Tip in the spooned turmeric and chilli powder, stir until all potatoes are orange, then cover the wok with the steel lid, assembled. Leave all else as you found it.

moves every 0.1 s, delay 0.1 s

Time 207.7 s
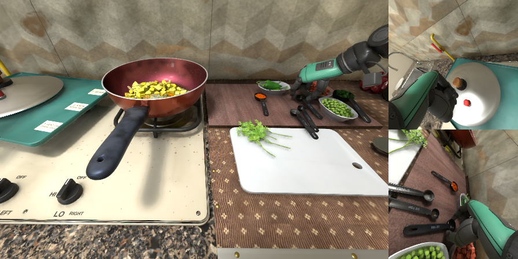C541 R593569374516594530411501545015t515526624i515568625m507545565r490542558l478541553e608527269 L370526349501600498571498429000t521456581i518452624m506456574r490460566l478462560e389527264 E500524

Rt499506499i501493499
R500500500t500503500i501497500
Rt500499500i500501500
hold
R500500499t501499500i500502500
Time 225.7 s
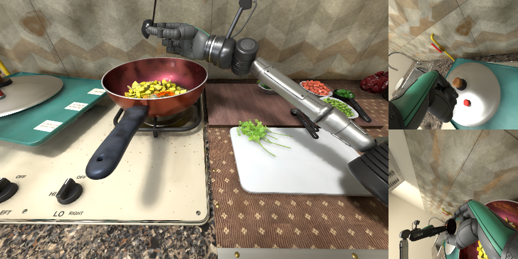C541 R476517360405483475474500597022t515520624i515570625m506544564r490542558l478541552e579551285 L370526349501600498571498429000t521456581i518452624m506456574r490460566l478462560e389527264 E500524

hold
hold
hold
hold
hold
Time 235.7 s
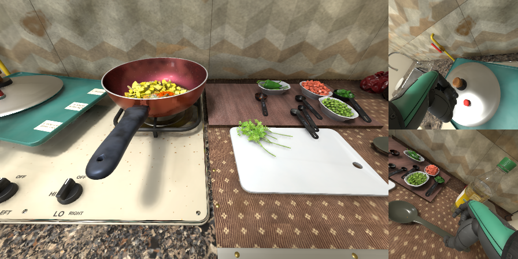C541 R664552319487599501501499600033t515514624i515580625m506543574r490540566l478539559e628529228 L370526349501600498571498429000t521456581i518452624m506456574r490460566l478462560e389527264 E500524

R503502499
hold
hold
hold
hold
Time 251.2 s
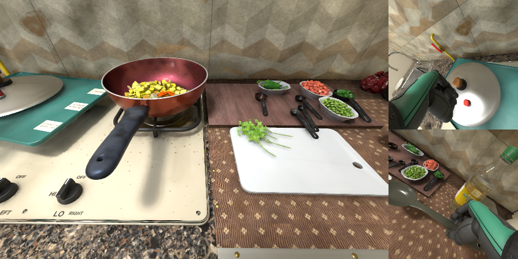C541 R666556319488599499500501600013t515529625i522557626m504558625r487559621l473553609e628529229 L370526349501600498571498429000t521456581i518452624m506456574r490460566l478462560e389527264 E500524

hold
hold
hold
hold
hold
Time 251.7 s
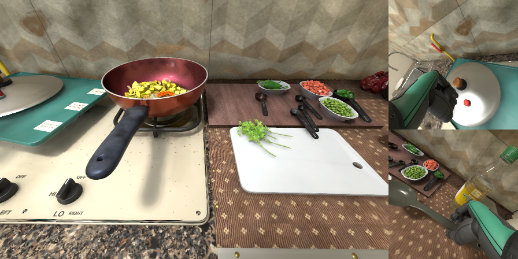C541 R666556319488599499500501600013t515529625i522557626m504558625r487559621l473553609e628529229 L370526349501600498571498429000t521456581i518452624m506456574r490460566l478462560e389527264 E500524

hold
hold
hold
hold
hold
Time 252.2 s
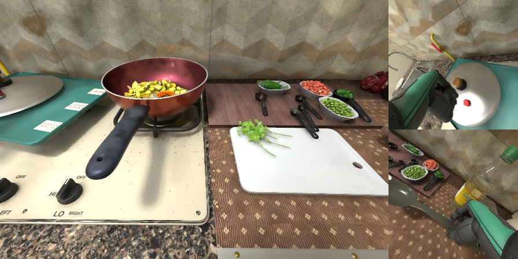C541 R666556319488599499500501600013t515529625i522557626m504558625r487559621l473553609e628529229 L370526349501600498571498429000t521456581i518452624m506456574r490460566l478462560e389527264 E500524

hold
hold
hold
hold
hold
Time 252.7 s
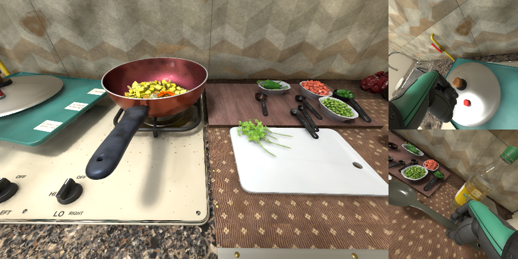C541 R666556319488599499500501600013t515529625i522557626m504558625r487559621l473553609e628529229 L370526349501600498571498429000t521456581i518452624m506456574r490460566l478462560e389527264 E500524

hold
hold
hold
hold
hold
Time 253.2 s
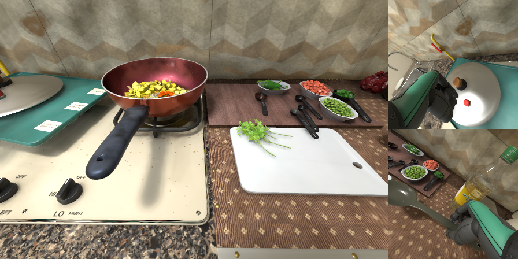C541 R666556319488599499500501600013t515529625i522557626m504558625r487559621l473553609e628529229 L370526349501600498571498429000t521456581i518452624m506456574r490460566l478462560e389527264 E500524

hold
hold
hold
hold
hold
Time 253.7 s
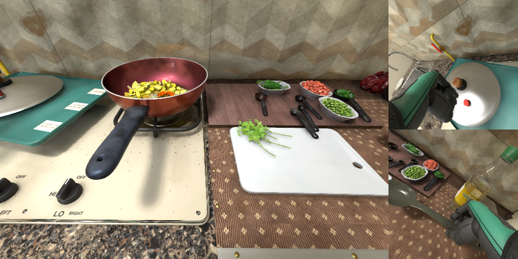C541 R666556319488599499500501600013t515529625i522557626m504558625r487559621l473553609e628529229 L370526349501600498571498429000t521456581i518452624m506456574r490460566l478462560e389527264 E500524

hold
hold
hold
R500506500
R500512500
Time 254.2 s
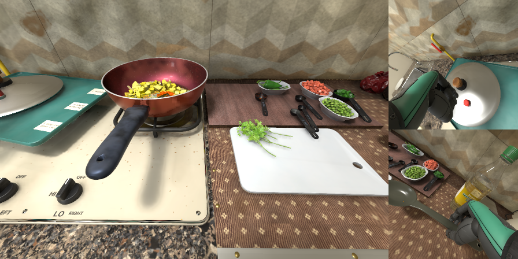C541 R666556319488599499500501600013t515529625i522557626m504558625r487559621l473553609e628529229 L370526349501600498571498429000t521456581i518452624m506456574r490460566l478462560e389527264 E500524

R500520499
R500524499
R500524499
R499521500
R499516500
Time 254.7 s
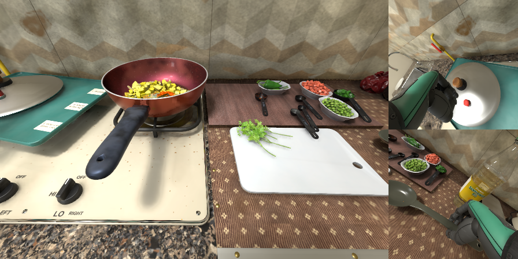C541 R666566318488599499500501600013t515529625i522557626m504558625r487559621l473553609e628532227 L370526349501600498571498429000t521456581i518452624m506456574r490460566l478462560e389527264 E500524

R500511500
R500505500
hold
R500500499
hold
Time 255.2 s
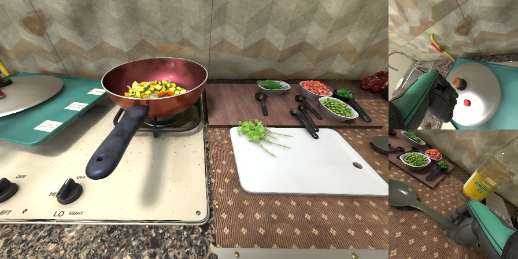C541 R666571319488599499500501600013t515529625i522557626m504558625r487559622l473553609e629532226 L370526349501600498571498429000t521456581i518452624m506456574r490460566l478462560e389527264 E500524

hold
hold
Rt500511497i499493497m501498499
Rt500504499i500497499m500499500r500499500
Rt500499500i500501500m500501500r500501500
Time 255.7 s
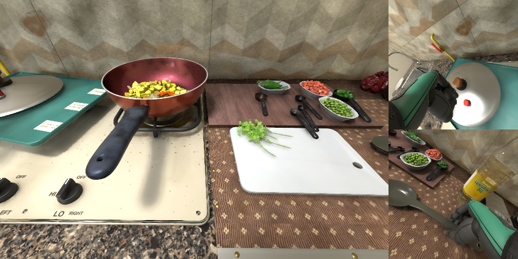C541 R666572318488599499500501600013t515529625i521557626m504558625r487559621l473553609e629532226 L370526349501600498571498429000t521456581i518452624m506456574r490460566l478462560e389527264 E500524

Rt500499500i500501500l500502500
Rt500499500i500502500m500502500r500502500l500503500
Rt500498500i500502500m500503500r500503500l500503500
Rt500496500i500506500m500506500r500505500l500506500
Rt500495500i500510500m500508500r500508500l500512500
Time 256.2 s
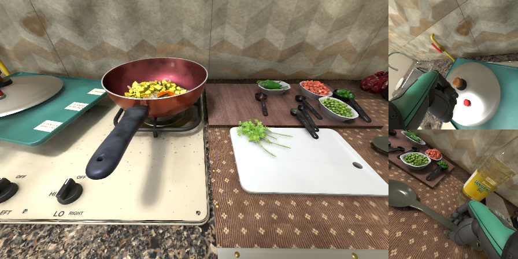C541 R666572318488599499500501600018t515526625i522559626m504560625r487561622l473556609e629532226 L370526349501600498571498429000t521456581i518452624m506456574r490460566l478462560e389527264 E500524

Rt500498499i500508499r500506500l501509500
Rt500501499l500508500
Ri499501500l500506500
Rt500502500l499504500
hold
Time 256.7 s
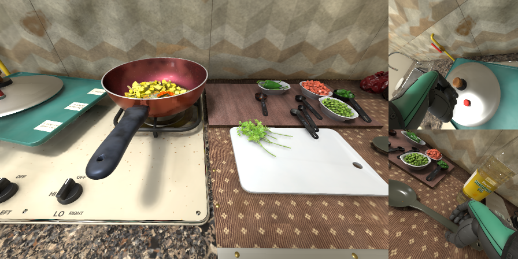C541 R666572318488599499500501600029t515524624i521569625m504568625r487569622l473569609e629532226 L370526349501600498571498429000t521456581i518452624m506456574r490460566l478462560e389527264 E500524

hold
hold
hold
hold
R500498500
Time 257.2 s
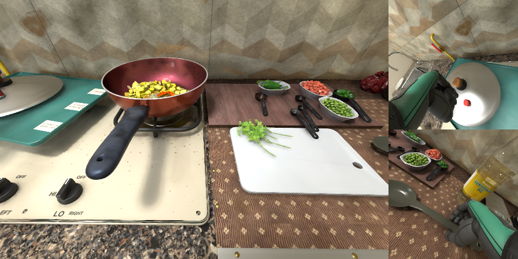C541 R666572318488599499500501600028t515525624i521569626m504568625r487569622l472571609e629532226 L370526349501600498571498429000t521456581i518452624m506456574r490460566l478462560e389527264 E500524

R500496500
hold
R500498500
hold
hold
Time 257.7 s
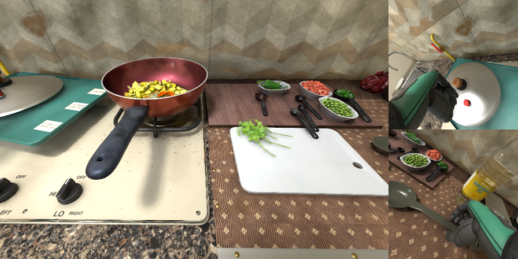C541 R666571318488599499500501600028t515525624i521568626m504568625r487569622l472571609e629532226 L370526349501600498571498429000t521456581i518452624m506456574r490460566l478462560e389527264 E500524

hold
hold
hold
hold
hold
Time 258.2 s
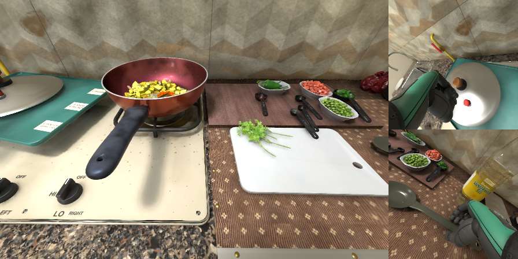C541 R666571319488599499500501600028t515525624i521569626m504568625r487569622l472571609e629532226 L370526349501600498571498429000t521456581i518452624m506456574r490460566l478462560e389527264 E500524

hold
hold
hold
hold
hold
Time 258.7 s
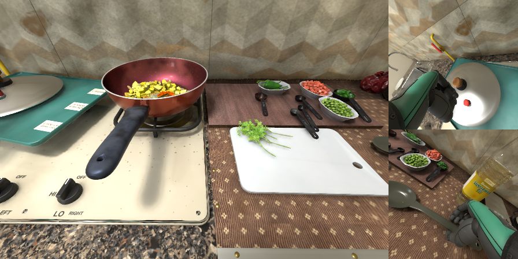C541 R666571319488599499500501600028t515525624i521568626m504568625r487569622l472571609e629532226 L370526349501600498571498429000t521456581i518452624m506456574r490460566l478462560e389527264 E500524

hold
hold
hold
hold
hold
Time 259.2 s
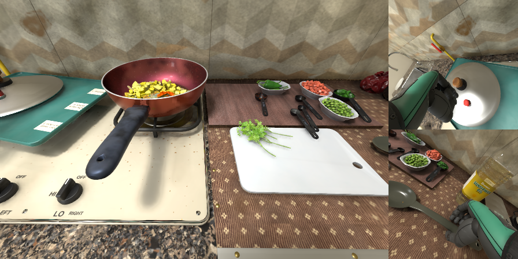C541 R666571319488599499500501600028t515525624i521569626m504568625r487569622l472571609e629532226 L370526349501600498571498429000t521456581i518452624m506456574r490460566l478462560e389527264 E500524

hold
hold
hold
R500499499t500502500i500497500m500498500r500498500l500498500
R500499498t500505500i500494500m500495500r500495500l500495500
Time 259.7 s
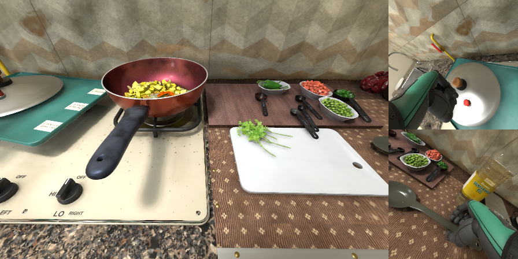C541 R666571319488599499500501600028t515525624i521568626m504568625r487569622l472571609e629532226 L370526349501600498571498429000t521456581i518452624m506456574r490460566l478462560e389527264 E500524

Ri500493500m500495500r500495500l500495500
Rt500505500i500493500m500495500r500495500l500494500
Rt500501500i500498500m500495500r500495500l500494500
Rt500499500i500499499m500494500r500495500l500494500
Rt500505498i500495498m500499499r500493500l501494500
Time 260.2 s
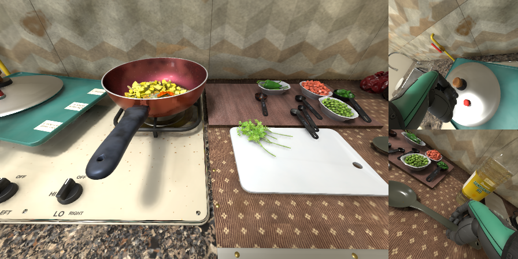C541 R666570318488599499500501600018t515529625i521562626m504562626r487562622l472563610e629532226 L370526349501600498571498429000t521456581i518452624m506456574r490460566l478462560e389527264 E500524

Rt501511497i500493498r500495500
Rt501516496i500492498m500500499r500499499
Rt501515496i500493498m500498499r501497499
Rt501514497
Rt501512497r501497499
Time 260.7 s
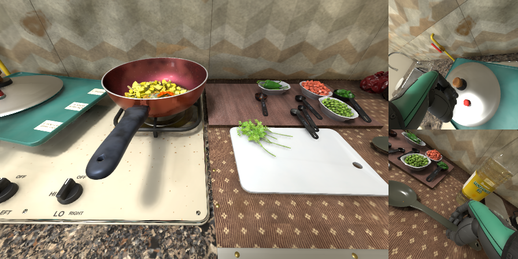C541 R666570318488599499500501600017t515529624i521560626m504561625r487560622l473557609e629532226 L370526349501600498571498429000t521456581i518452624m506456574r490460566l478462560e389527264 E500524

hold
hold
hold
hold
R499500500
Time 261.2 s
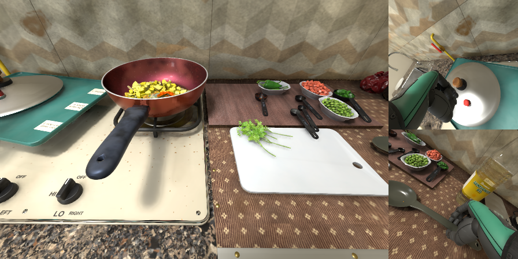C541 R666570318488599499500501600017t515529625i521560626m504561625r488559622l473557609e629532226 L370526349501600498571498429000t521456581i518452624m506456574r490460566l478462560e389527264 E500524

hold
hold
hold
hold
R500499500
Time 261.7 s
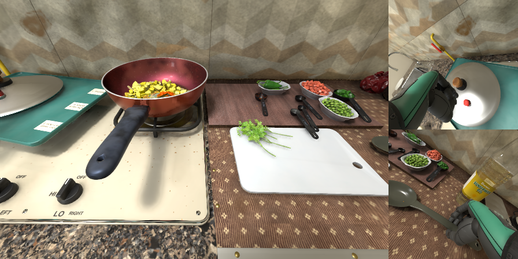C541 R666570318488599499500501600017t515529625i521560626m504561625r488559622l473557609e629532226 L370526349501600498571498429000t521456581i518452624m506456574r490460566l478462560e389527264 E500524

R500494500
R500488500
R500482500
R500478499
R500476499
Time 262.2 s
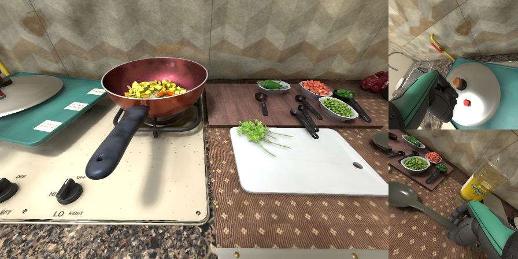C541 R666566318488599499500501600017t516529625i521560626m504561625r488559622l473557609e629532226 L370526349501600498571498429000t521456581i518452624m506456574r490460566l478462560e389527264 E500524

R500477499
R500481500
R500485500
R500492500
R500497500
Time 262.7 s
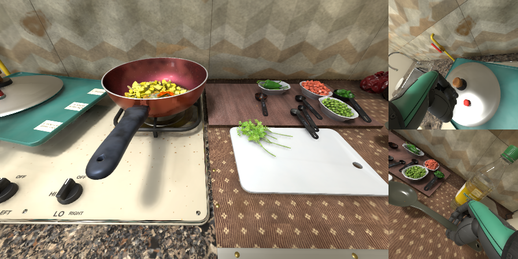C541 R666556318488599499500501600017t516529625i521560626m504561625r488559622l473557609e628530229 L370526349501600498571498429000t521456581i518452624m506456574r490460566l478462560e389527264 E500524

hold
hold
hold
Rt499513497r500498499
hold
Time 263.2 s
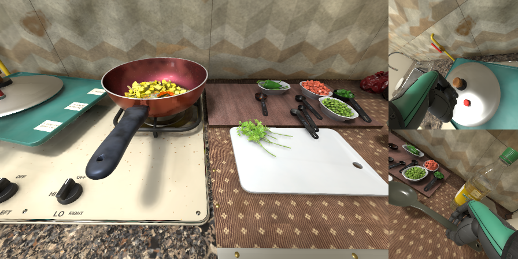C541 R666555318488599499500501600017t516529625i521560626m504561625r488559622l473557609e628530229 L370526349501600498571498429000t521456581i518452624m506456574r490460566l478462560e389527264 E500524

hold
hold
hold
hold
hold
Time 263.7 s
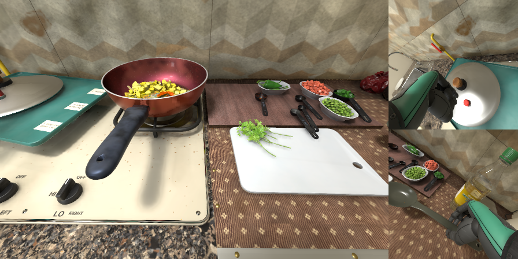C541 R666555318488599499500501600017t515529625i521560626m504561625r488559622l473557609e628530229 L370526349501600498571498429000t521456581i518452624m506456574r490460566l478462560e389527264 E500524

hold
hold
hold
R495493501500499499500t501519494i499489497m501497499
R488487503500498497500t501524491i499487495m501496498r500497499
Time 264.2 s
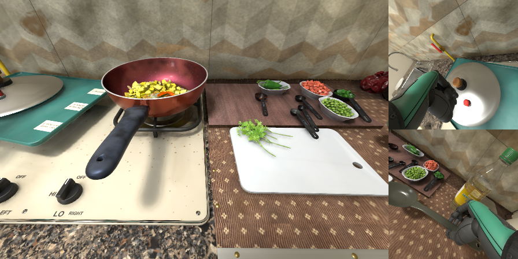C541 R666555318488599499500501600017t515529625i521560626m504561625r488559622l473557609e628530229 L370526349501600498571498429000t521456581i518452624m506456574r490460566l478462560e389527264 E500524

R479477505501498494500i499486495
R472470506501497492500t501524491i499484494m500494498r500496498l500499500
R465464509501496491500t501523492
R461462511501495491500
R457462515501494491500
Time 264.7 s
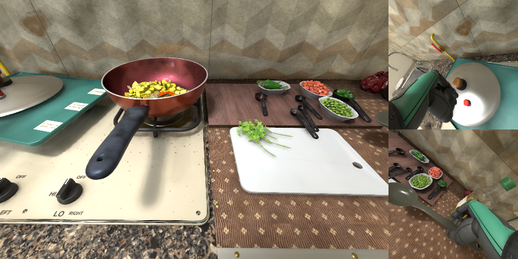C541 R655544321499600500495500600015t516530624i521561626m504561625r487559621l473556609e628529228 L370526349501600498571498429000t521456581i518452624m506456574r490460566l478462560e389527264 E500524

R455465517502492491500t501524492r501498499e495488514
R454466520502491491500e494485516
R453468521503491492500e493481518
R451470522503490493500e492482522
R451471523503489493500e490484523
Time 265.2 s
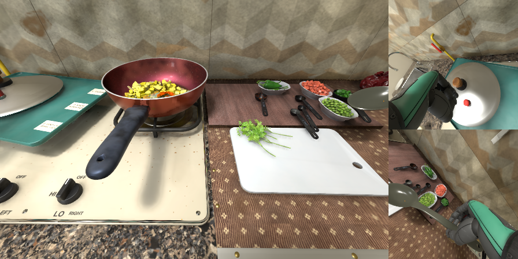C541 R633526331515599505481498598015t516530625i521560626m504560625r488559621l473556609e626522235 L370526349501600498571498429000t521456581i518452624m506456574r490460566l478462560e389527264 E500524

R451472523503489493500e487480526
R451472522503490493500
R450472521503490494500
R448472521503490494500
R448473520503490493500
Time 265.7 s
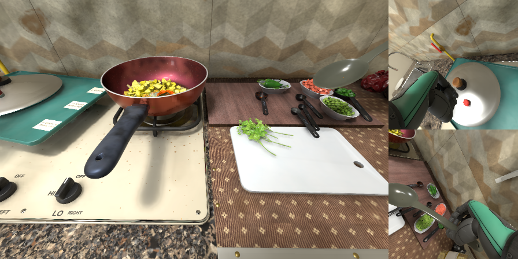C541 R608510343526596513463497593015t516530625i521560626m504560625r488559621l473556609e619512248 L370525348501600498571498429000t521456581i518452624m506456574r490460566l478462560e389527263 E500524

R448474519504490493500
R448474519504490494500e474478522
R448475518503490494500
R447476517504489493500
R447479516505489493500
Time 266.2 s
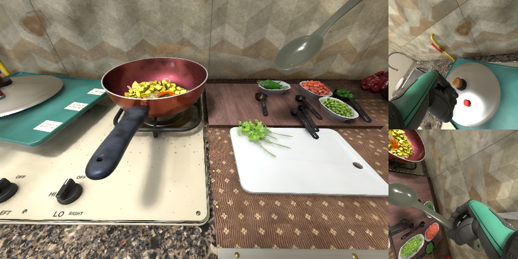C541 R581497354533591524446497584015t516530625i521560626m504560625r488559621l473556609e605501261 L370526349501600498571498429000t521456581i518452624m506456574r490460566l478462560e389527263 E500524

R447482516506489494500t500524491r500499500
R446484515507489494500e470487514
R446487514508488494500e472489512
R445489512509488494500e475492510
R445491510510487494500e478495510
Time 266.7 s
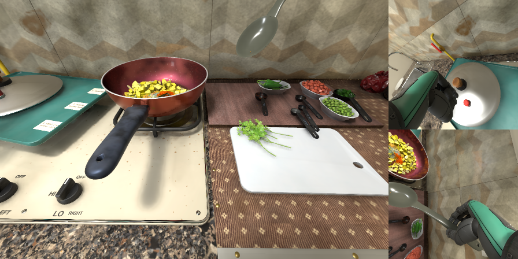C541 R550487363537583542429497570015t515530624i521560626m504561625r488560622l473556609e587493271 L370526349501600498571498429000t521456581i518452624m506456574r490460566l478462560e389527263 E500524

R446495509511486494500e481498509
R446497508511486495500e482500509
R446499507511486495500e481500509
R445499505511486495500
R445500504512486495500
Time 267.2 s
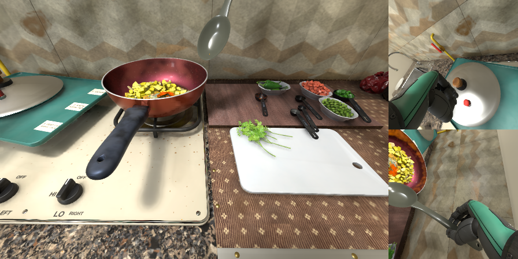C541 R524485369533570563415494552015t515530624i521560626m504561625r488560622l473556609e578493274 L370526349501600498571498429000t521456581i518452624m506456574r490460566l478462560e389527264 E500524

R445500502512486495500
R446502501512485494500e480501507
R445503500512485494500
R446504498512486494500
R451505497511487495500
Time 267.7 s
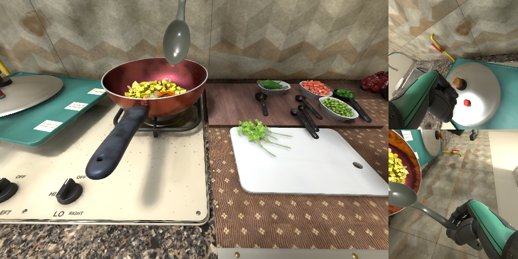C541 R492485371519550584403496525015t515530624i521560626m504561625r488560622l473556609e565495279 L370526349501600498571498429000t521456581i518452624m506456574r490460566l478462560e389527264 E500524

R459505498509488496500
R470503498507491497500
R480502498505494498500
R491500498
R497500499
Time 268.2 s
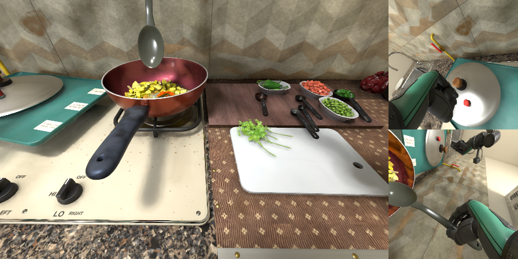C541 R475486370508538592400500509015t515530624i521560626m504561625r488560622l473556609e559497281 L370526349501600498571498429000t521456581i518452624m506456574r490460566l478462560e389527264 E500524

hold
hold
hold
hold
hold
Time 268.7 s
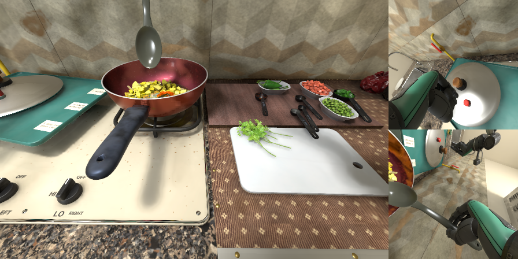C541 R474487370508538592400500509015t515530624i521560626m504561625r488560622l473556609e559497281 L370526349501600498571498429000t521456581i518452624m506456574r490460566l478462560e389527264 E500524

hold
hold
hold
hold
hold
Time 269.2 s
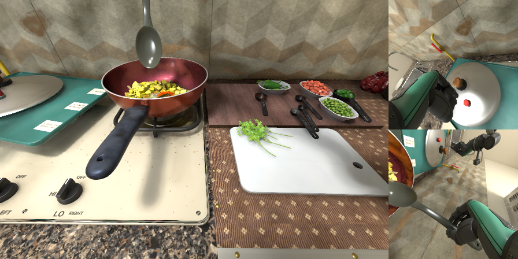C541 R474487370508538592400500509015t515530624i521560626m504561625r488560622l473556609e559497281 L370526349501600498571498429000t521456581i518452624m506456574r490460566l478462560e389527264 E500524

hold
hold
hold
hold
hold
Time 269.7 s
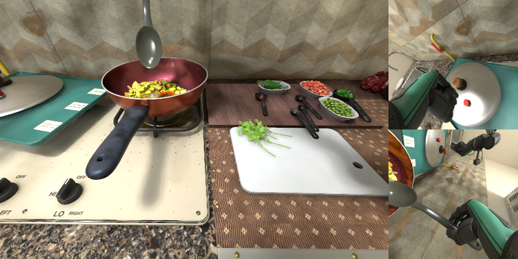C541 R475487370508538592400500509015t515530624i521560626m504561625r488560622l473556609e559497281 L370526349501600498571498429000t521456581i518452624m506456574r490460566l478462560e389527264 E500524

hold
hold
hold
Rt501523492r500497499
hold
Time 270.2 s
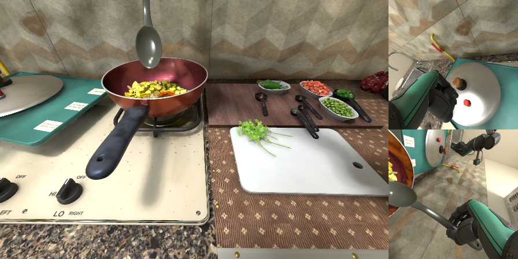C541 R475487370508538592400500509015t515530624i521560626m504561625r488560622l473556609e559497281 L370526349501600498571498429000t521456581i518452624m506456574r490460566l478462560e389527264 E500524

hold
hold
hold
hold
hold
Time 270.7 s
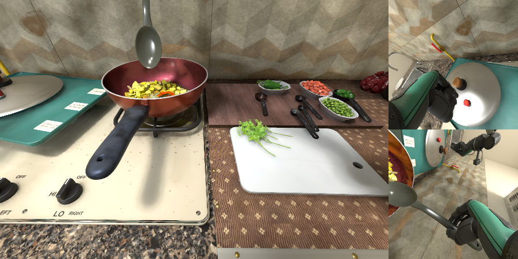C541 R475487370508538592400500509015t515530624i521560626m504561625r487560622l473556609e559497281 L370526349501600498571498429000t521456581i518452624m506456574r490460566l478462560e389527264 E500524

hold
hold
hold
hold
hold
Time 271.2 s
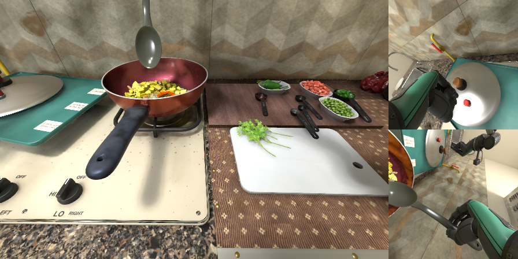C541 R474487370508538592400500509015t515530624i521560626m504561625r487560622l473556609e559497281 L370526349501600498571498429000t521456581i518452624m506456574r490460566l478462560e389527264 E500524

hold
R506505501
R512511502e514501500
R519517505
R522519506
